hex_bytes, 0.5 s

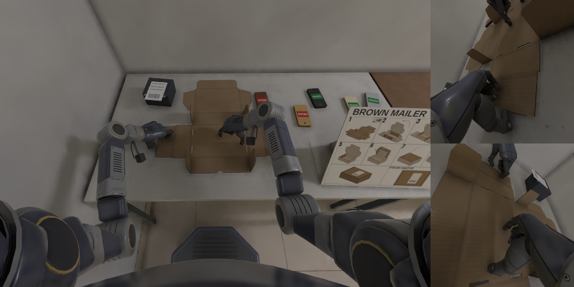R 67 667 421, 0 100 1, -91 0 40, 55, tips 15 -1 124, 15 95 125, 6 43 74, -10 40 66, -21 39 59. L -229 685 417, -5 98 18, -80 7 -59, 28, tips 15 -17 107, 16 -76 107, 6 -44 74, -10 -41 66, -21 -39 60. Base. Head 0 59. Camera 683, 0 86 51, 100 0 0

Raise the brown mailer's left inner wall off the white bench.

80080080080080080094B8028078108008008008008008008008008008008008007EB7D773591485F7C4B3C800800800800800800800800800800800800800800800800800800800800
